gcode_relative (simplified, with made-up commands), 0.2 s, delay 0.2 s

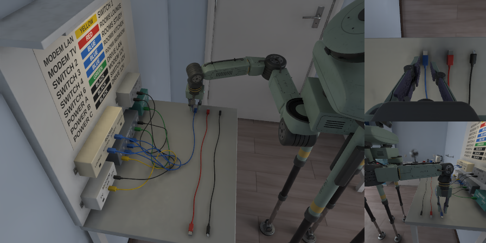R 637 -308 43, 0 -26 -97, -100 2 0, 24. Base. Camera 530 758 894, 12 -74 -67, -99 -16 0

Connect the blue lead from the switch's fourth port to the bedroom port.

G91 G1 X0.0 Y0.0 Z-4.2
